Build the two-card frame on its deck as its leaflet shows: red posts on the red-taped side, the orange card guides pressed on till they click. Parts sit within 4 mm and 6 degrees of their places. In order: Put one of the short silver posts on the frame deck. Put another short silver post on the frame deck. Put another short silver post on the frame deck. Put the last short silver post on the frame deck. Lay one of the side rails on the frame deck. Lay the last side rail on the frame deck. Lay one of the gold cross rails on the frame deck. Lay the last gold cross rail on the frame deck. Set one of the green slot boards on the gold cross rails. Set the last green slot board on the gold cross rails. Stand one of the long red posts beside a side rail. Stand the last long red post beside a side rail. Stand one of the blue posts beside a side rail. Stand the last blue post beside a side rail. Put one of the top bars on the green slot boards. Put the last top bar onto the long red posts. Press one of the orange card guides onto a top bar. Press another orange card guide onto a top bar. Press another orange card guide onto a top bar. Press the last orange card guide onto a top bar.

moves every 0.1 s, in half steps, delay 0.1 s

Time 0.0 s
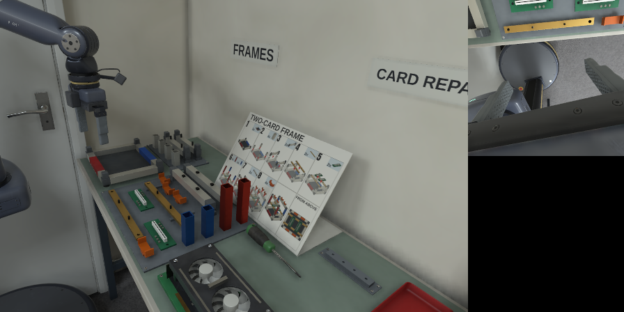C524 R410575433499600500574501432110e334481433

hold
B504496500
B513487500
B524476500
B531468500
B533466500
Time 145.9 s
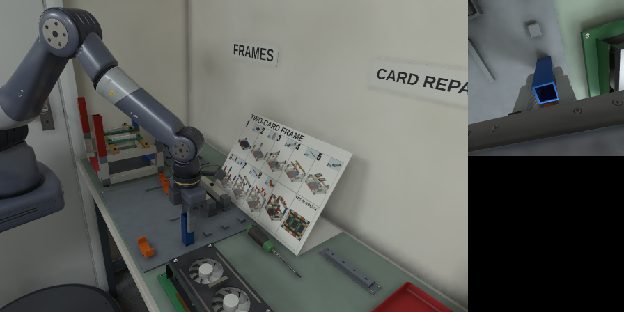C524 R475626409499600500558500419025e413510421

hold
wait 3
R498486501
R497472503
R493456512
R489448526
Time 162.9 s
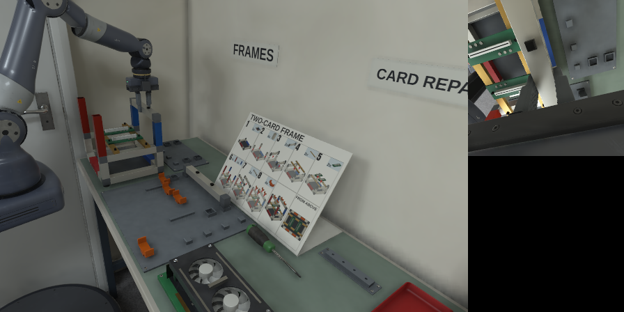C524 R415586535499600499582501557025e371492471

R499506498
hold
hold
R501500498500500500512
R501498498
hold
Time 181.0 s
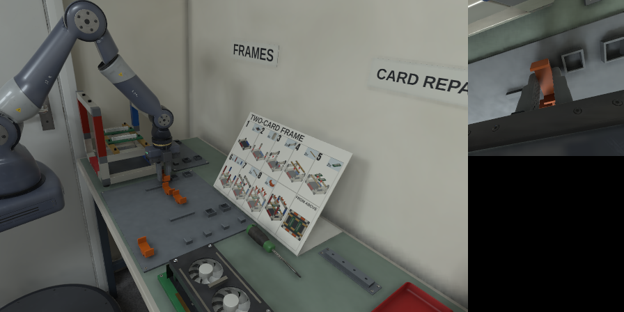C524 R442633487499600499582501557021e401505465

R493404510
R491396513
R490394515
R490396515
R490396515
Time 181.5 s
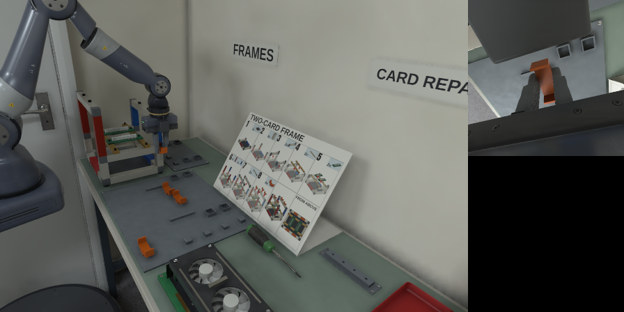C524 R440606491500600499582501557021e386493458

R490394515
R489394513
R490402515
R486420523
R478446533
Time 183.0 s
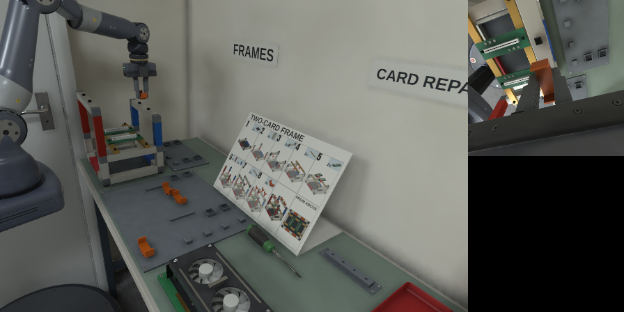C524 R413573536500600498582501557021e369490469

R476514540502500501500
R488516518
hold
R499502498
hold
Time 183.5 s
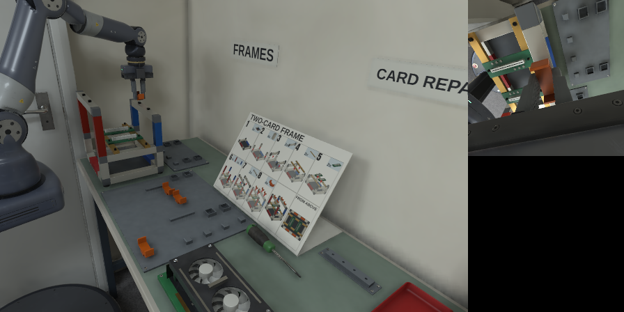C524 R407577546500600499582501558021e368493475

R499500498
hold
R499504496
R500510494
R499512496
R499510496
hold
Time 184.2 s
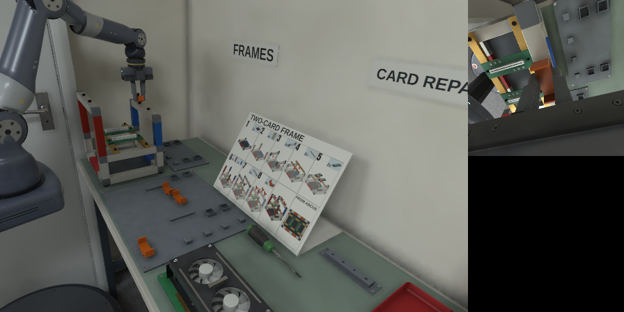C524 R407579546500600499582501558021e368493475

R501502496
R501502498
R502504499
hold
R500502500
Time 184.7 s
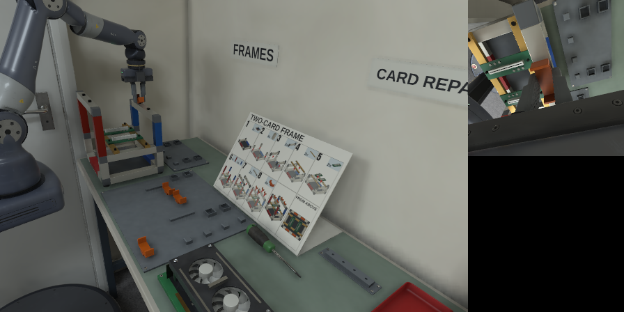C524 R407580545500600499582501558021e369493476

R499500498
R499502498
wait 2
R499506498
R499510498
R499514498
R499518498
R499522498
R499524496
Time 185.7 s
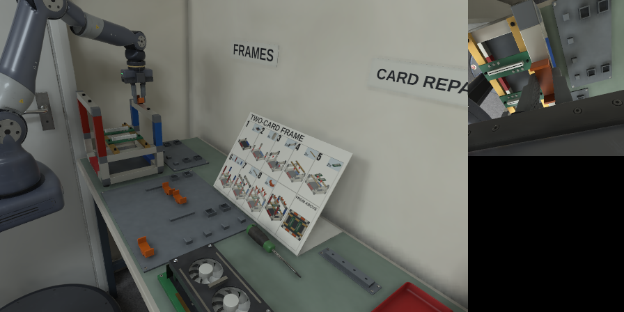C524 R407581546500600500582500558021e369493476

hold
R499524498
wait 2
R499516498
R499508498500500500512
R499504498
R499500498
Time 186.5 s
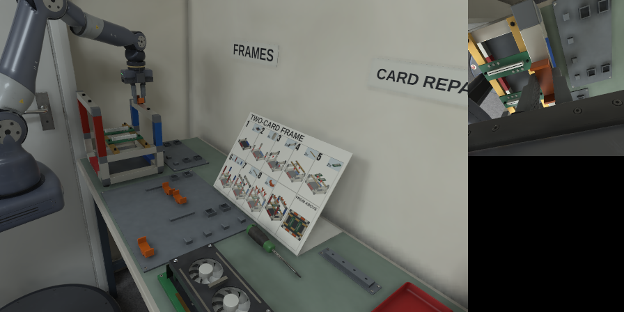C524 R407581546500600499582500558025e369493476

hold
hold
hold
R501484496
R502470493
R511454478
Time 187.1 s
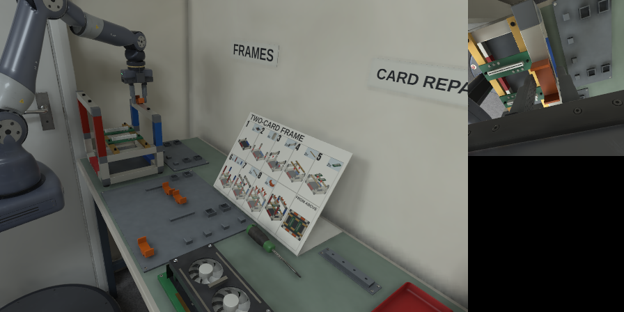C524 R407580545500600499582500558033e368493475

R522446461
R536456436
R547478416
R552496404
R552508404
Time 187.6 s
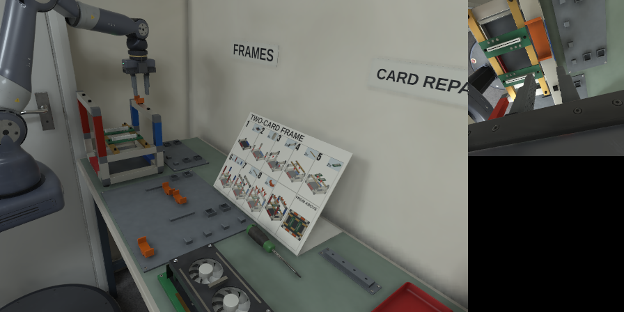C524 R414570533500600500582500558033e368488466

R552514404498500501500
R552514404
R553514406
R551518407
R544536419
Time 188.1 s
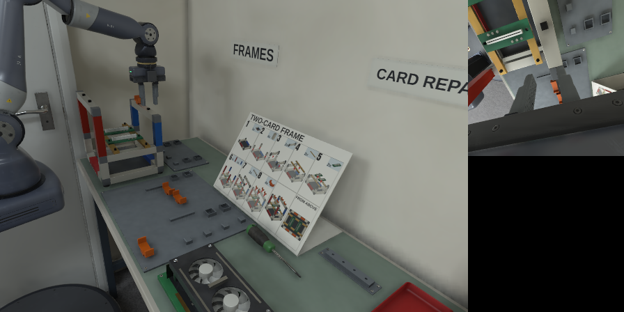C524 R428573508499600500582501558033e369485455

R536558434
R531576446
R527588449
R527592449
R528590451
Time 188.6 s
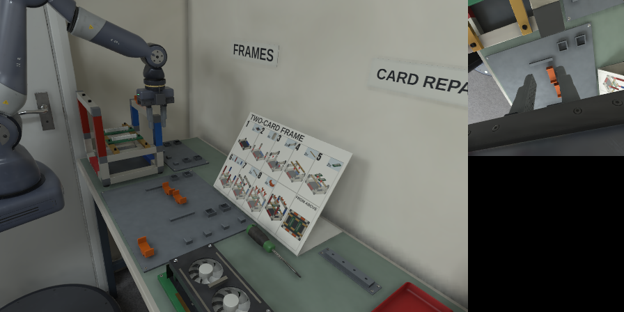C524 R438589490499600499582501558033e376487453

R526590453
R526592451
R526590451
R526590451
R522582459
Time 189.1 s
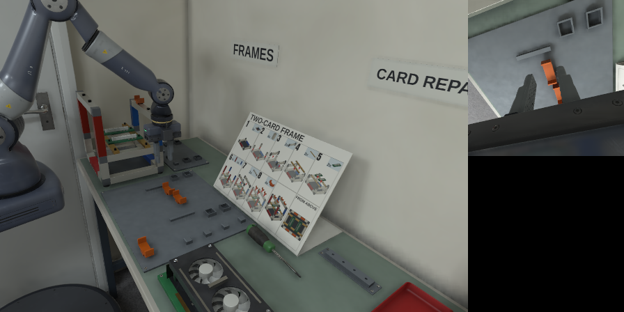C524 R445614477499600500582501558033e392495454

R516570469
R509550481
R504530491
R501512496
R499502498
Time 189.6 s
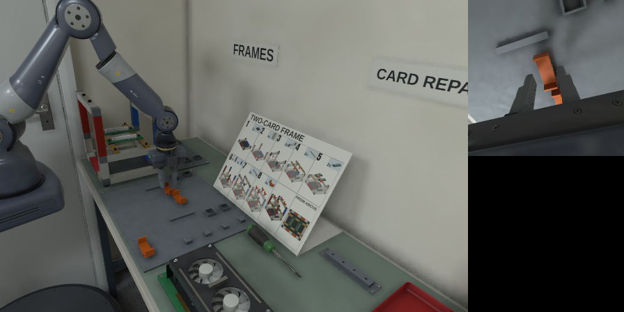C524 R449631470499600500582501558033e404503454

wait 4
R498498501
hold
R500498500
hold
hold
R498512501
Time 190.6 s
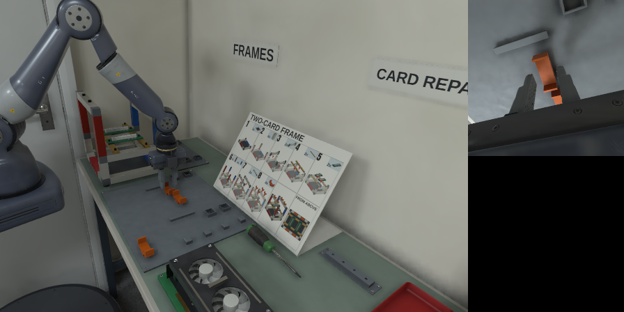C524 R449631470499600499582501558033e404503454

R496526501
R498528501
R498524499
R499514498
hold
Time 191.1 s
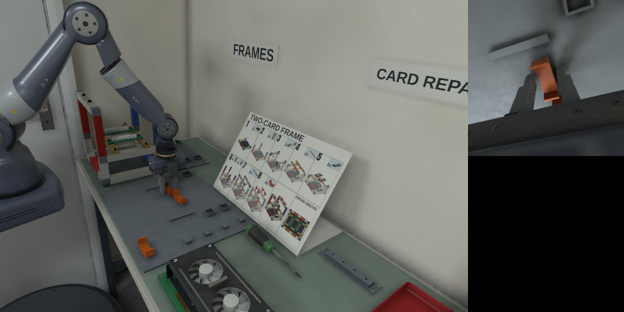C524 R449637470499600499582501558033e407506456

hold
R498498501500502500467
hold
hold
hold
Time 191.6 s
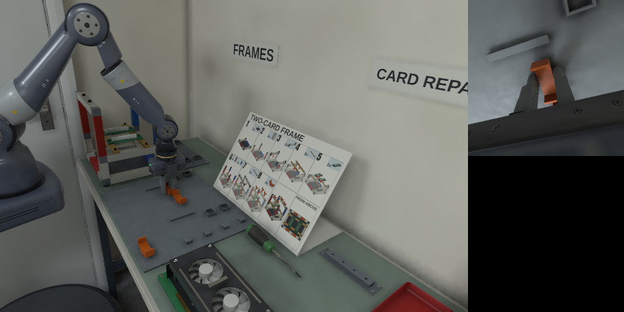C524 R449638470499600499582501557022e407507456

hold
hold
R500486500
R499470502
R493444510
R487424520
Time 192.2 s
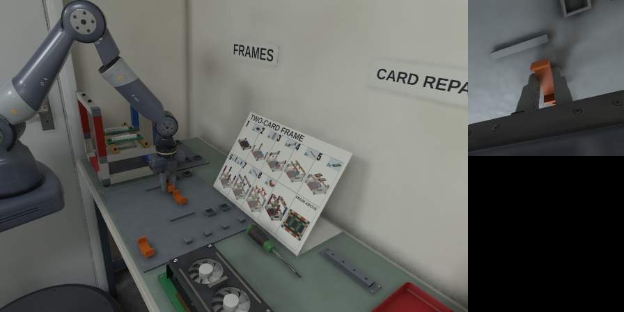C524 R449633471499600499582501557021e405505455

R482410532
R478408539
R476404542
R476404542
R478406541
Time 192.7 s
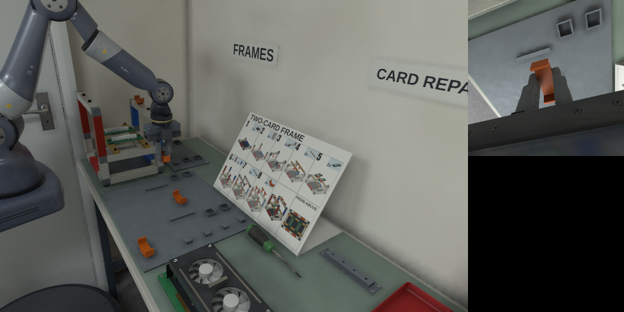C524 R444609480500600499582501557021e390493454

R476406542500498500500
R478406541
R476406542
R477412546
R475424551
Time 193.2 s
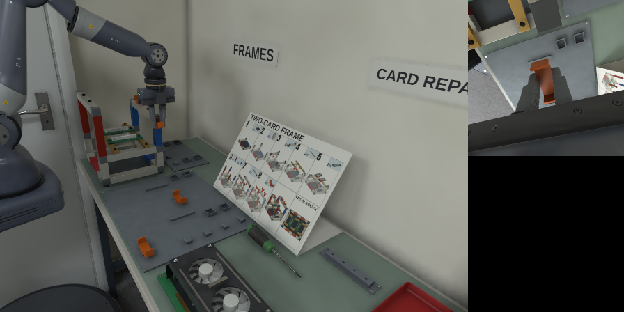C524 R438584492500600499582501558021e375487452

R466448565
R458472578
R452488590502498501500
R452494590
R458500580
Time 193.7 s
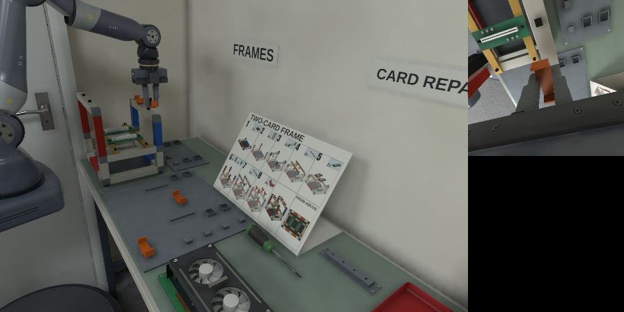C524 R428574512500600499581501558021e370486456

R464506566
R476512542
R489516520500500500500
R497510505
hold
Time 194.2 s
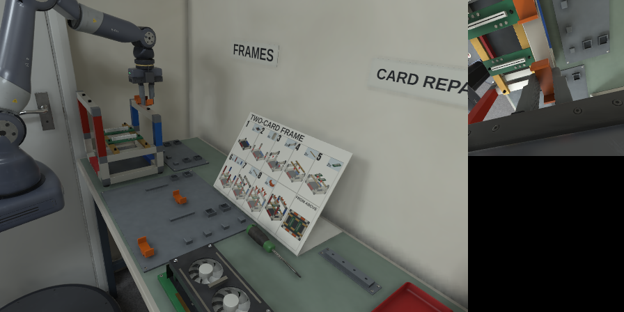C524 R421576525500600499581501558021e370488463

hold
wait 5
R501506498
R502512499
R500514500
R499510498
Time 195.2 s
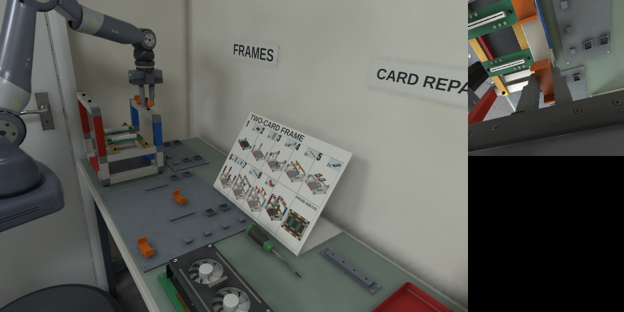C524 R421578525500600499581501558021e371489464

R499506496
R501502496
R501502498
R502504499
R502506499
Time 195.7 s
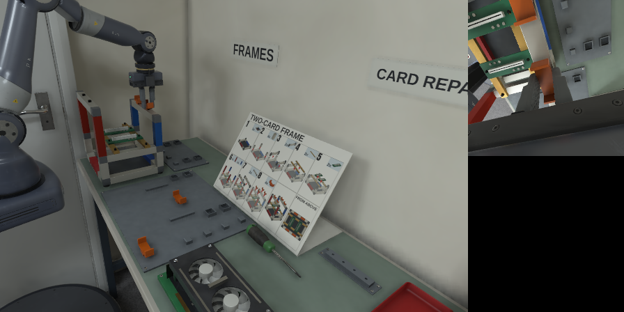C524 R421579525500600499581501558021e371489465

R500506500
R499506498
hold
R499502496
hold
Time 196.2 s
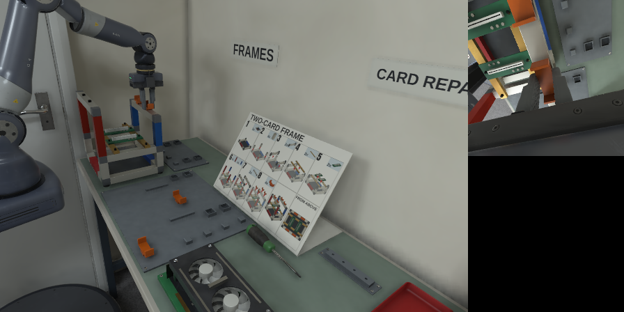C524 R421580525500600499581501558021e372489465

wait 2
R501506498
R501510498
R499514498
R499516498
R499520498
R499524498
hold
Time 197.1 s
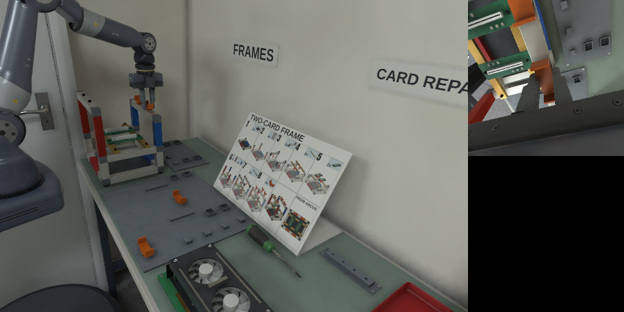C524 R421580525500600500581500558021e372489465

hold
R499514498
R499506498500500500512
R499502498
R499498498
hold
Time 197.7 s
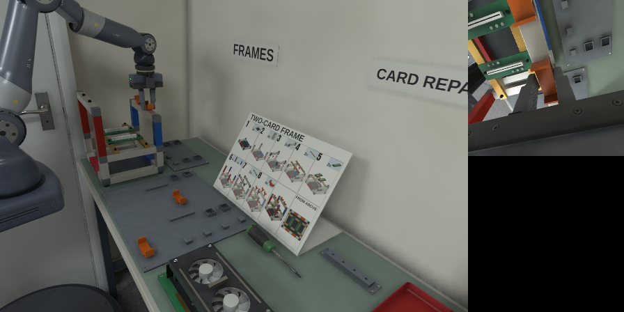C524 R421581525500600499581500558031e371489465

hold
hold
R501486498
R502472493
R511456480
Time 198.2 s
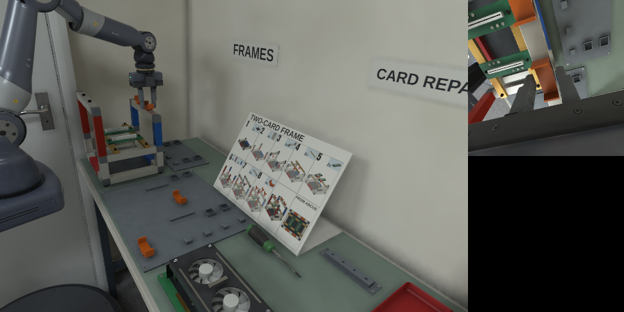C524 R422579525500600500581500558033e371489464

R521450463
R535460438
R542482422
R547510416499500502500
R547532416
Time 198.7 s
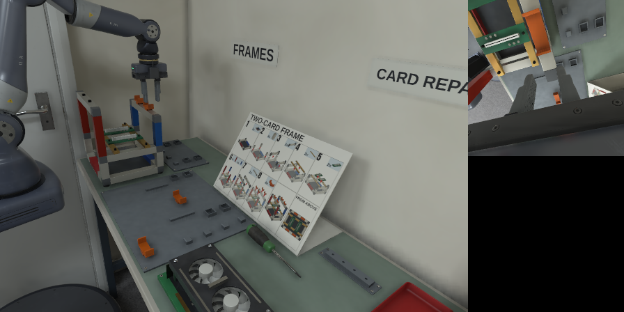C524 R430570511500600500581500558033e370486457

R546552421
R540562429
R538570435
R536574436
R536576436
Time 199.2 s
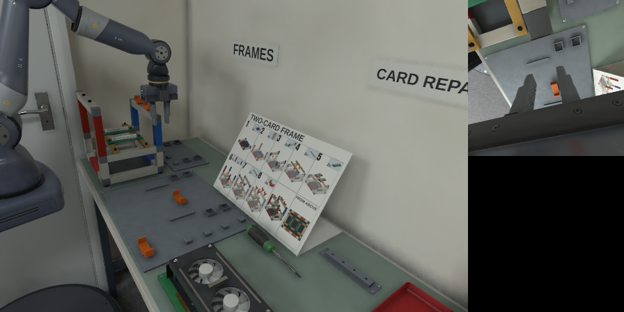C524 R441586491499600500581501558033e376487453

R535576438
R535576438
R534576436
R535574438
R535574438
